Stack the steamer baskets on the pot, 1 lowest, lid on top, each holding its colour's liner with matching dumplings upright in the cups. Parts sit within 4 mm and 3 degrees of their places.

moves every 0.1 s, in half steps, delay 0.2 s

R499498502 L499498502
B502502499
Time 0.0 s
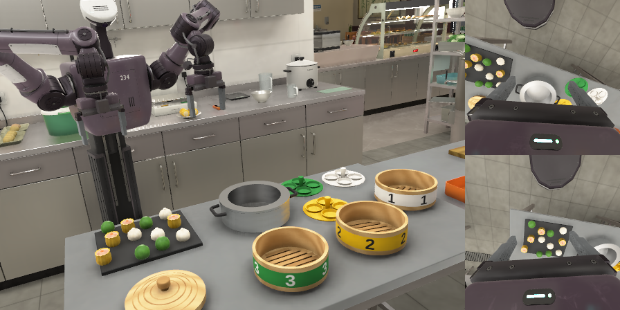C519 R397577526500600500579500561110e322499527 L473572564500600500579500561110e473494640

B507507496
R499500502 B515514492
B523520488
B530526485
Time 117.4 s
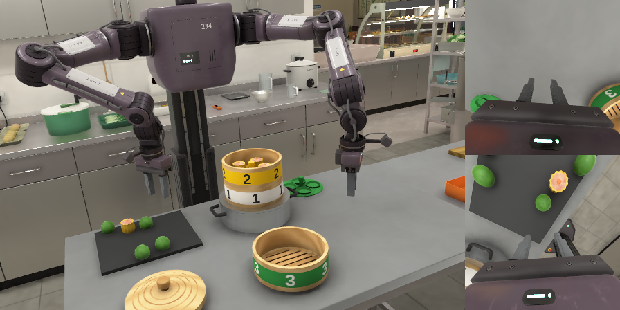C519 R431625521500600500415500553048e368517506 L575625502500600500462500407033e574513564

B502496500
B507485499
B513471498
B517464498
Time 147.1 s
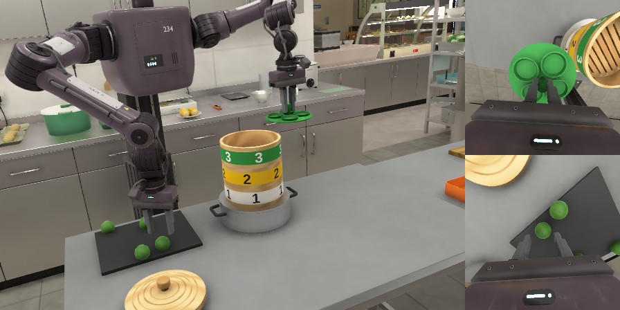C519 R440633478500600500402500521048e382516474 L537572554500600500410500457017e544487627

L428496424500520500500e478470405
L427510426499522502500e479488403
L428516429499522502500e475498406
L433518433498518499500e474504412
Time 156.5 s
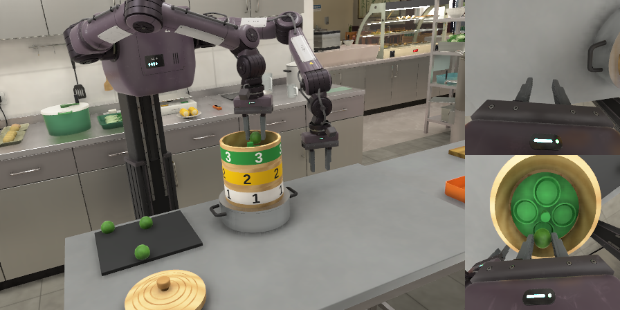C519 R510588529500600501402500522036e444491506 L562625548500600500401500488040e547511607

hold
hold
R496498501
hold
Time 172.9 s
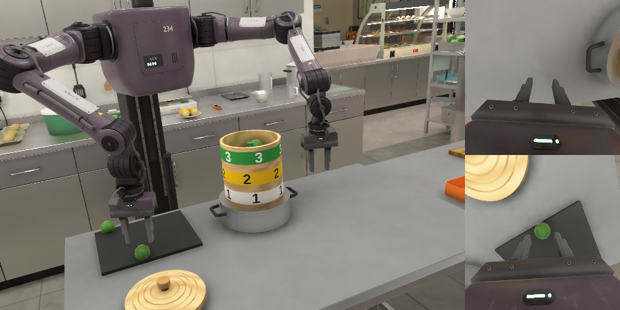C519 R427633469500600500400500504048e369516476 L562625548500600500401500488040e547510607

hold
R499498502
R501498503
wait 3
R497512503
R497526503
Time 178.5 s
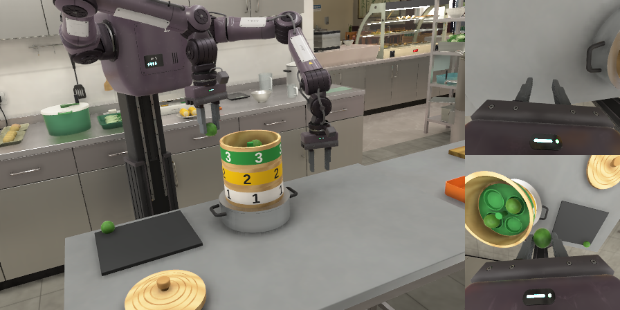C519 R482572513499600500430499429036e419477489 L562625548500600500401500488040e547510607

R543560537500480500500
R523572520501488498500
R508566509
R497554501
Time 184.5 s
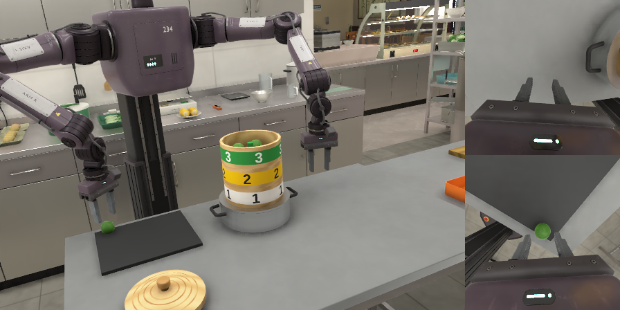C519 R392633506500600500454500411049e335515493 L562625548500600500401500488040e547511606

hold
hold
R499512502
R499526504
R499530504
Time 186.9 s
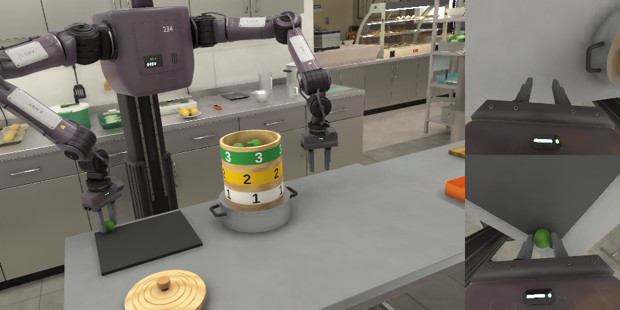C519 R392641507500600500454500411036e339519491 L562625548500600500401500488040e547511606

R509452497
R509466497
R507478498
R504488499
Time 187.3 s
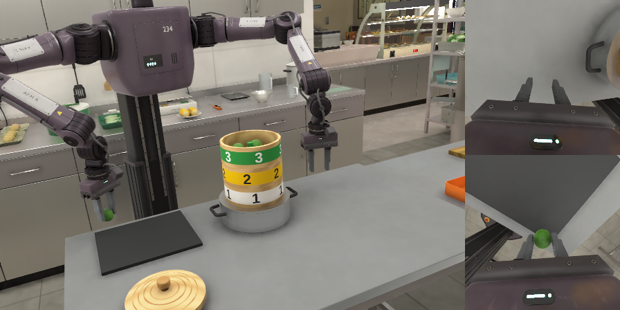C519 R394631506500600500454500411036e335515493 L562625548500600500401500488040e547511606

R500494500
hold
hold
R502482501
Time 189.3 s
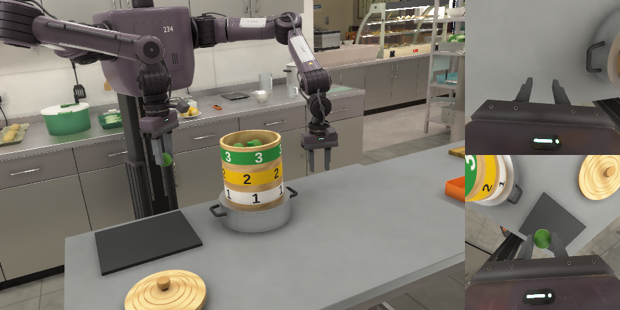C519 R452586495500600500457500410036e388488477 L562625548500600500401500488040e547511607

R594460522501498498500e587480524
R593462525e587466538
R592460527501498498500e586466546
R590460533500498500500
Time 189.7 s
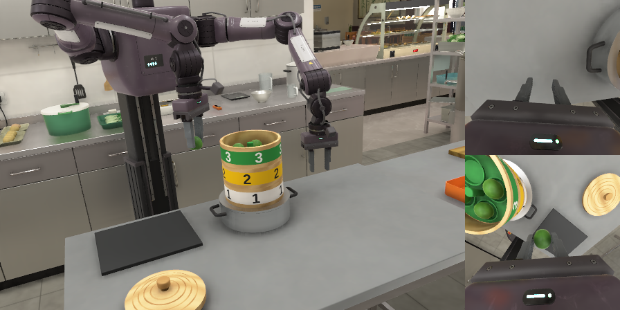C519 R471578498500600500459500409036e403484480 L562625548500600500401500488040e547511607

R591466537500498500500
R590480541
R589496543501498498500
R581524541
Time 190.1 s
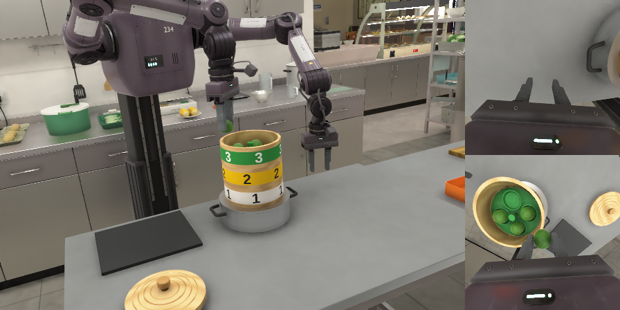C519 R495569506499600500460500408036e427479494 L562625548500600500401500488040e547511607

R571550535499498497500
R546568525
R523574514
R507568504
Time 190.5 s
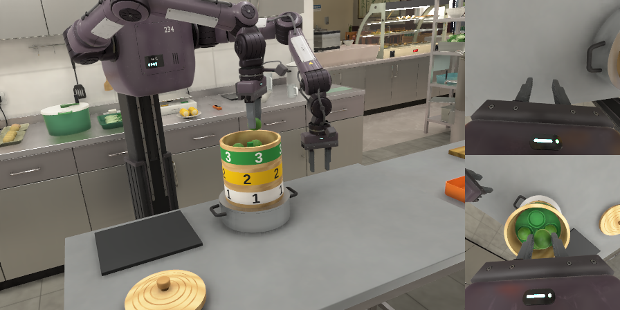C519 R513576515500600500462500408036e442487505 L562625548500600500401500488040e547511607

R498556499
R496540501500498500500
R496528501
R497516501
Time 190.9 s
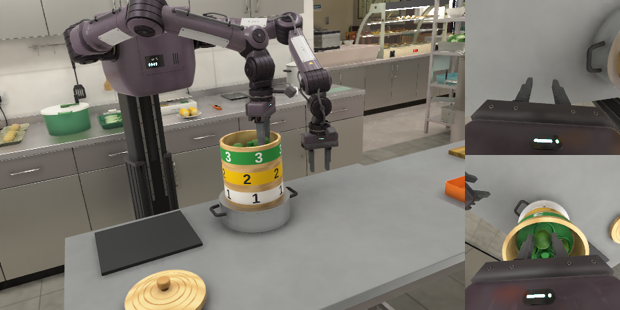C519 R515591516500600500462500407036e445495506 L562625548500600500401500488040e547511607

R497508501500500500512
hold
R494500500
hold
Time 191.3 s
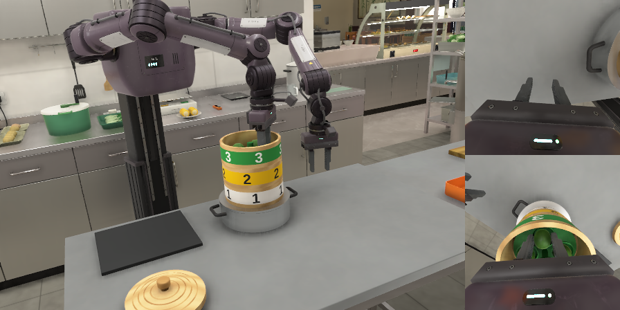C519 R516594516500600500463500407036e446496507 L562625548500600500401500488040e547511607

hold
hold
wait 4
R492498499
hold
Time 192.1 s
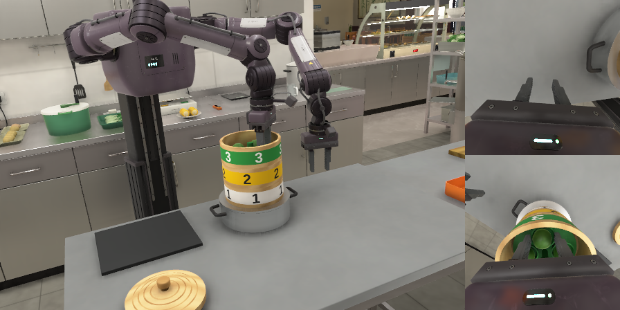C519 R515595516500600500463500407048e446496507 L562625548500600500401500488040e547511607

hold
hold
R496480501
R496458501
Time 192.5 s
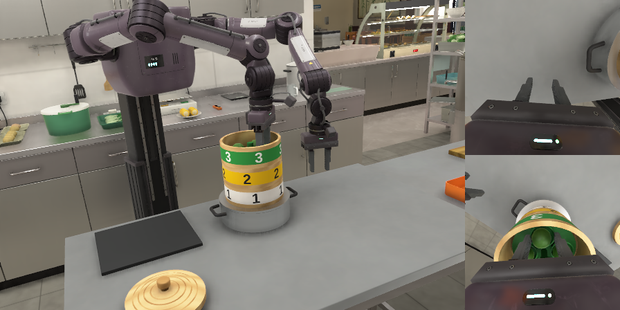C519 R515594516500600500463500407048e446496506 L562625548500600500401500488040e547511607

R492436498
R487422489
R474418471
R460426449e460452475
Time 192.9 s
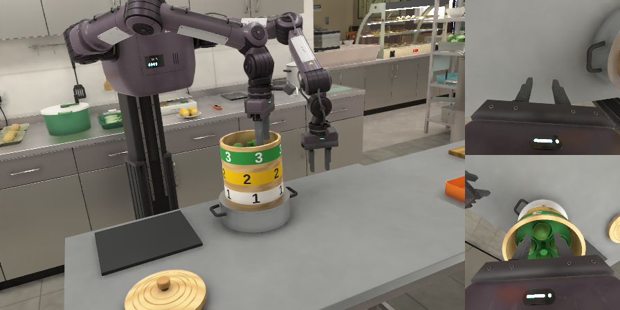C519 R514582515500600500463500407048e443489505 L562625548500600500401500488040e547511607

R447454430e452456468
R438486419e449474463
R436510417
R438524417
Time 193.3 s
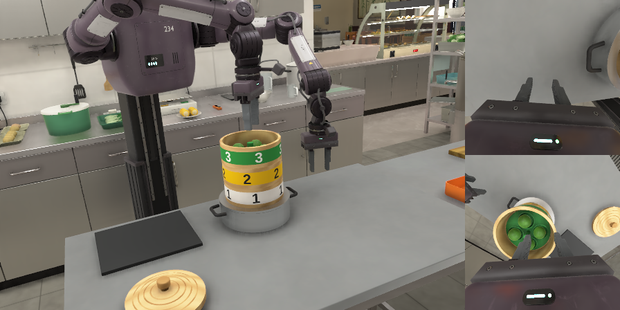C519 R505571503500600500463500407048e434480499 L562625548500600500401500488040e547511607

R440532420e455526456
R440538420e456526461
R438540419
R438538419
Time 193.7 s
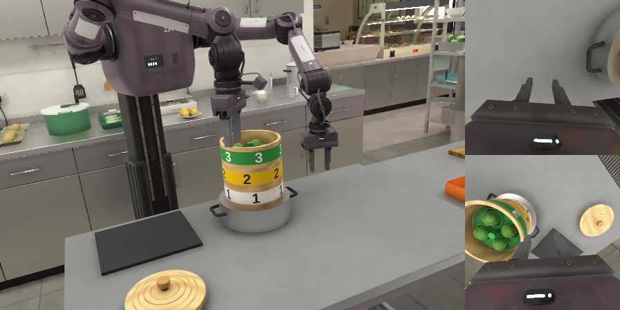C519 R492577484500600500463500407048e422481489 L562625548500600500401500488040e547511607

R439538422
R440536420
R440536420e466538476
R441538420e467546477
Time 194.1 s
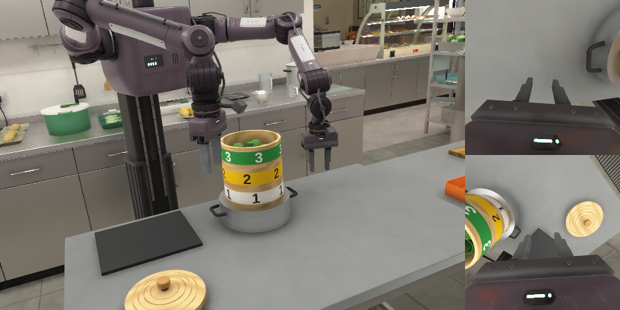C519 R477587463500600500463500407048e410487481 L562625548500600500401500488040e547511607

R440542420e474548481
R441544422e481548486
R443550427e487548489
R447556430e498554493
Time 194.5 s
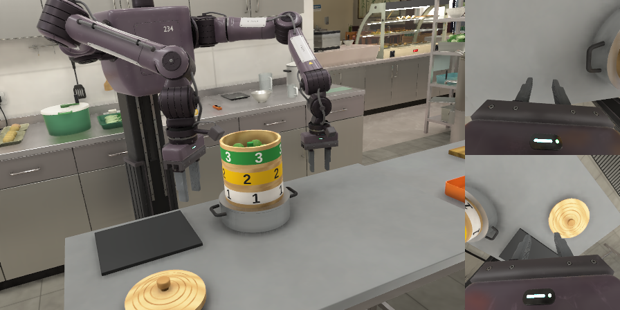C519 R464597445500600500463500407048e403497477 L562625548500600500401500488040e547511607

R451566436
R459572445
R467576458e528570511
R478574472
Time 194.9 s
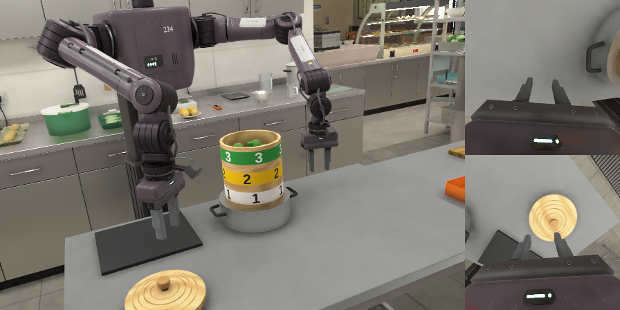C519 R455609432500600501463500407048e402505476 L562625548500600500401500488040e547511607

R485564487
R493546496
R496528501
R497516503
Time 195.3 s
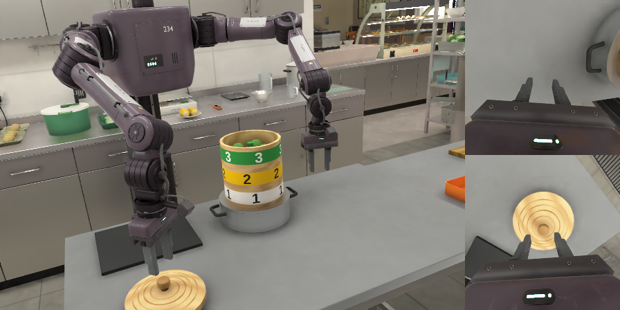C519 R451626426499600500463500407048e408520479 L562625548500600500401500488040e547511607

hold
hold
hold
hold
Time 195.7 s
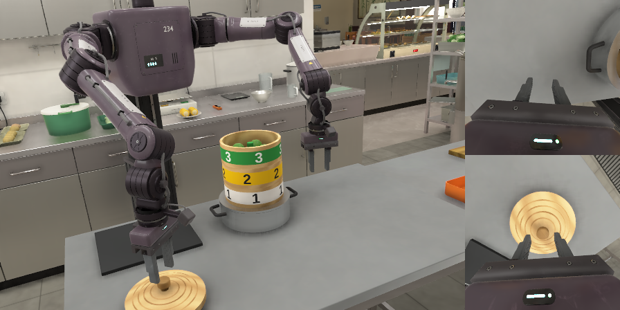C519 R451628426500600500463500407048e410522479 L562625548500600500401500488040e547511607

R496498505
R496498507
R496496507
R496496505
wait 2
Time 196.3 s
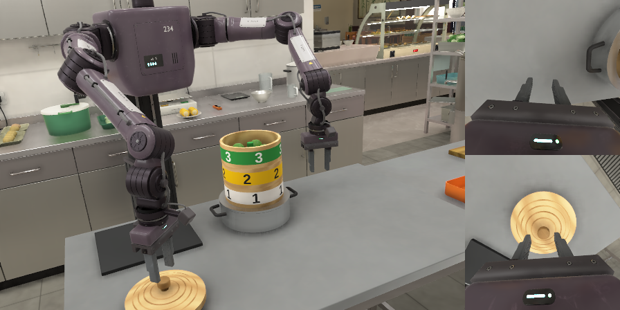C519 R451628426500600500463500407048e409522479 L562625548500600500401500488040e547511607

R494518504
R494534504
R498536506
R499530504
R496516505
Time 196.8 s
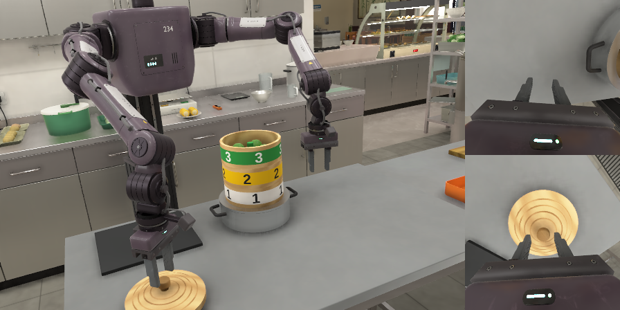C519 R450633426500600500463500407048e412527482 L562625548500600500401500488040e547511607

R496502505
hold
R494496504501502498460
R494496504501502498460
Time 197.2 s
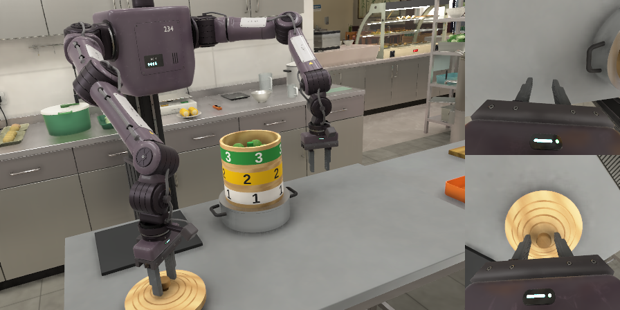C519 R451637426500600500463500407048e414530484 L562625548500600500401500488040e547511607

R494498506500500500460
hold
R496496505498500499460
hold
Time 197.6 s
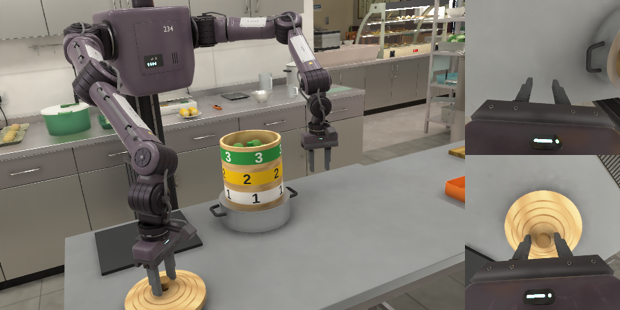C519 R451637426500600500462500407041e414530483 L562625548500600500401500488040e547511607

R494494504500500500500
R494478504
R496458505
R496434507
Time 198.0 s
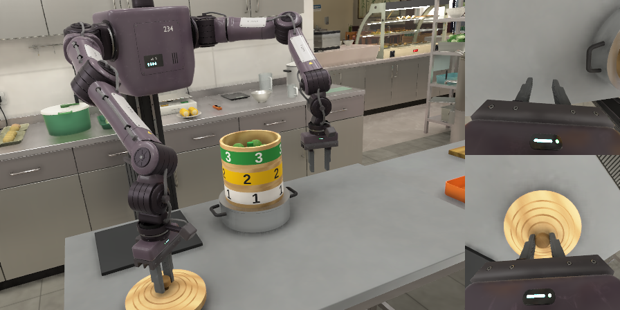C519 R450637426500600500462500407028e413528482 L562625548500600500401500488040e547511607

R497416510
R498400512
R501394515
R508394521
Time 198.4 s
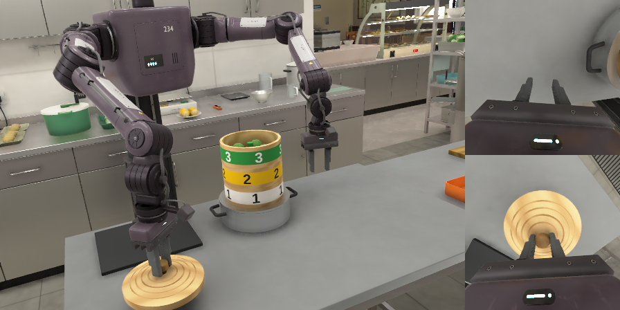C519 R451624427500600500462500407028e406518478 L562625548500600500401500488040e547511607

R510396526
R515398532
R519400540
R525408552
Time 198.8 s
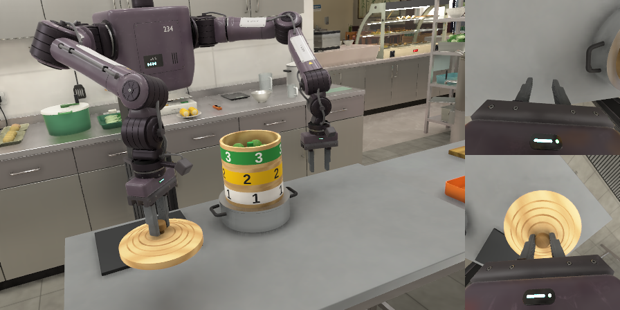C519 R453601430500600500462500407028e398504475 L562625548500600500401500488040e547511607

R531418560e511446512
R538430571e520446515
R544440579e526452517
R546456586e531464516
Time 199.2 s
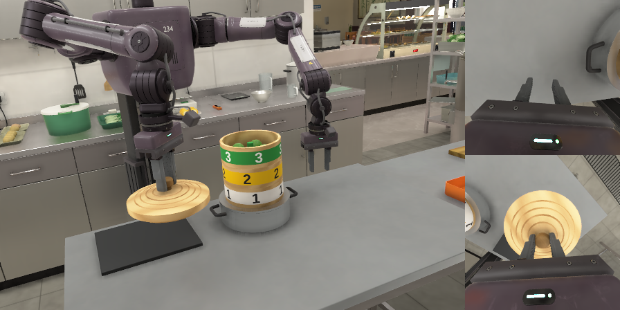C519 R458581441500600500462500407028e395492476 L562625548500600500401500488040e547511607

R549468591e538464520
R549474591e542472520
R549474591e545474523
R549474591e548474526
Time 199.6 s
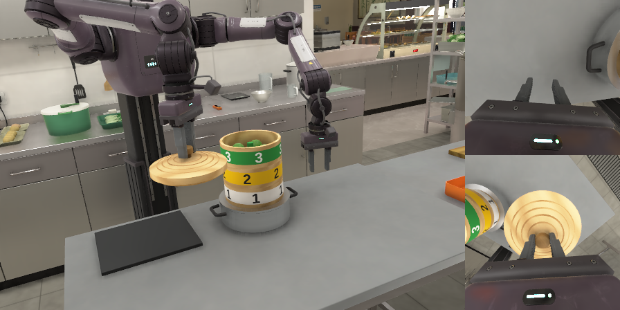C519 R471570462500600500462500407028e401481481 L562625548500600500401500488040e547511607

R549474591e550480527
R549474591e553478532
R547474590e555474539
R549474589e555482539
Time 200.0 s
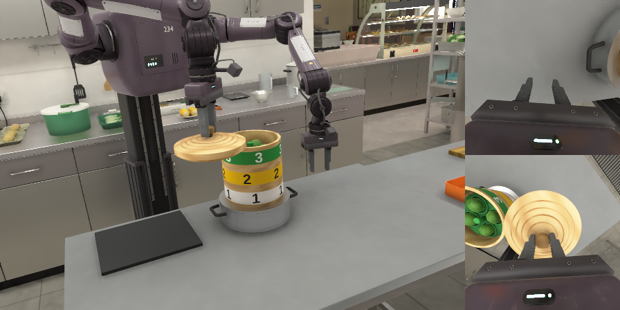C519 R481566479500600500462500407028e408476485 L562625548500600500401500488040e547511607

R549478589e557494537
R549486591e561498540
R547496590e559492550
R541510580e556498547
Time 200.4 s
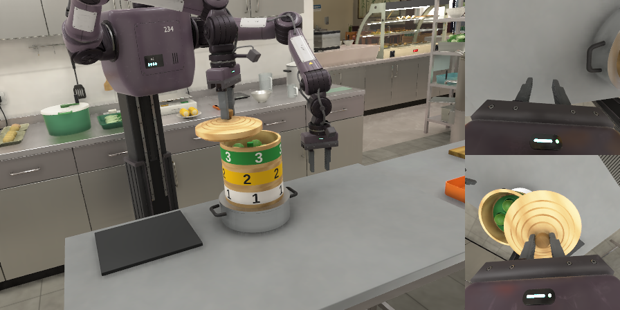C519 R493561499500600500462500407028e420472493 L562625548500600500401500488040e547511607

R534524565e550516535
R520536542e538524520
R508540521
R500526506
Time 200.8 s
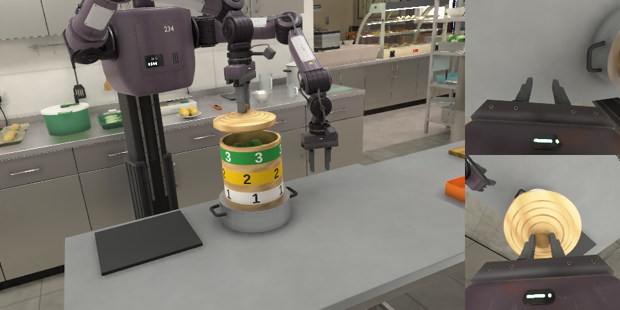C519 R503563517500600500462500407028e432472502 L562625548500600499401500488040e547511607

R497514501
R496504501
hold
hold
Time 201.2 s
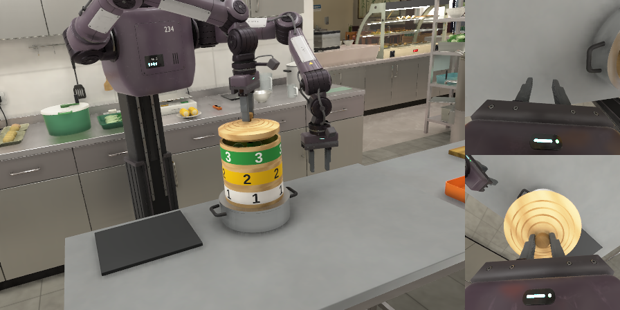C519 R505570520500600500462500407028e435476503 L562625547500600500401500488040e547511607

hold
hold
hold
R496498499
R495498496
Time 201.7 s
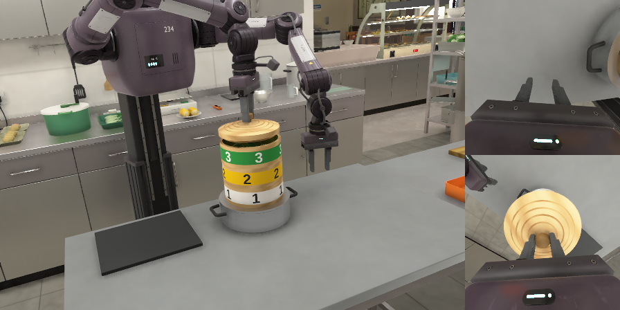C519 R505570520500600500462500407028e435476503 L562625548500600500401500488040e547511607

hold
hold
R498512499
R498526499
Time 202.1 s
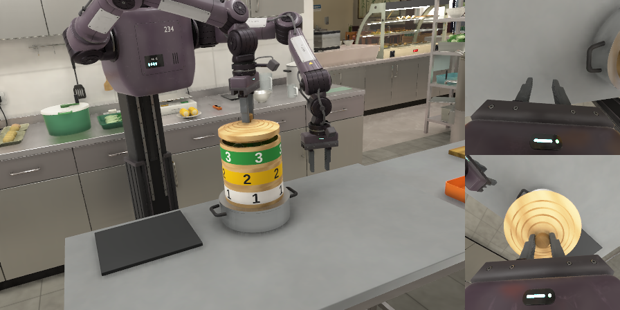C519 R505570519500600500462500407028e435476503 L562625548500600500401500488040e547511607

R497522501
R497510501500500500522
R496502501
hold
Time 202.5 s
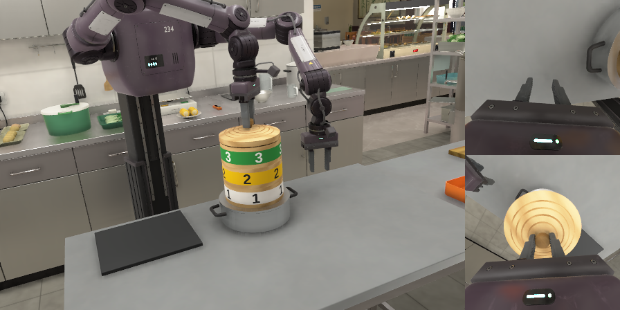C519 R505574519500600500462500407028e436478503 L562625548500600500401500488040e547511607

hold
hold
hold
hold
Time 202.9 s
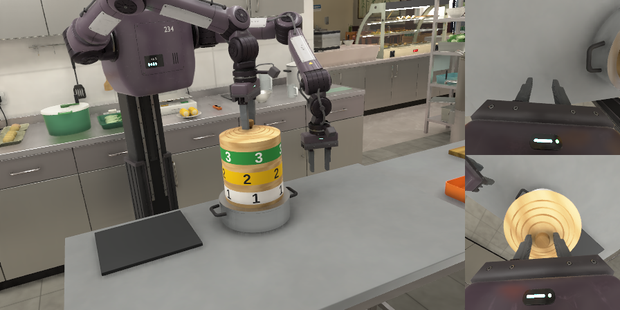C519 R505575519500600500462500407050e436478503 L562625548500600500401500488040e547511607

hold
R496480501
R492462506
R477452526
R459452548
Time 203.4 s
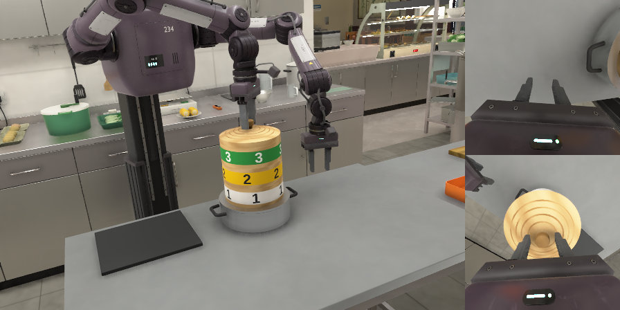C519 R505572519500600500462500407050e435476503 L562625548500600500401500488040e547511607

R444460564
R436470574
R438476575
R445484566
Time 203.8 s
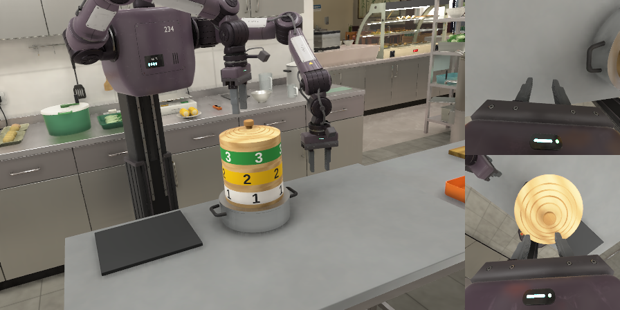C519 R498564529500600500462500407050e431472502 L562625548500600500401500488040e547511607

R455492555
R466498540e501496504
R478504524
R486506512
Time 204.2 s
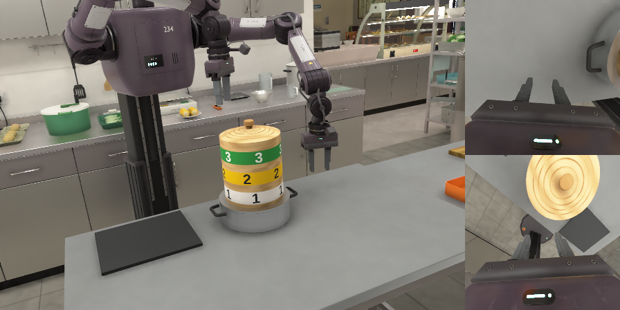C519 R486560545500600500462500407050e428469501 L562625548500600500401500488040e547511607

hold
hold
R497500501
hold
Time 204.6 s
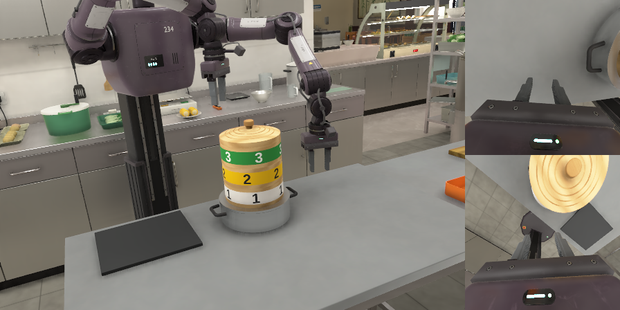C519 R484561547500600500462500407050e428470501 L562625548500600500401500488040e547511607

hold
hold
hold
hold
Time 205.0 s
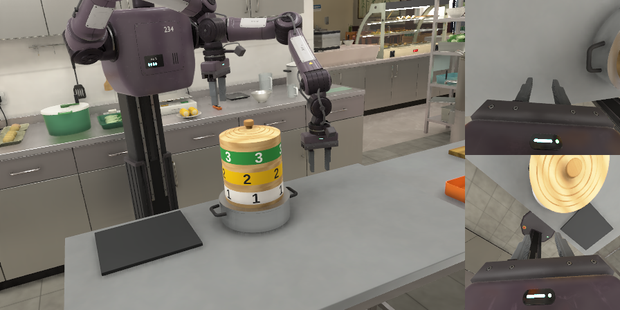C519 R484561547500600500462500407050e429470501 L562625548500600500401500488040e547511607

hold
hold
hold
hold
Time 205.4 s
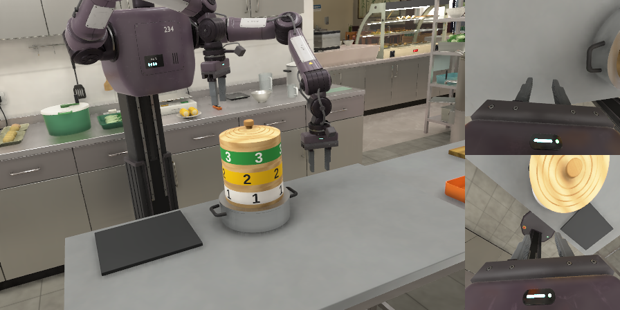C519 R484561547500600500462500407050e429470501 L562625548500600500401500488040e547511607

done
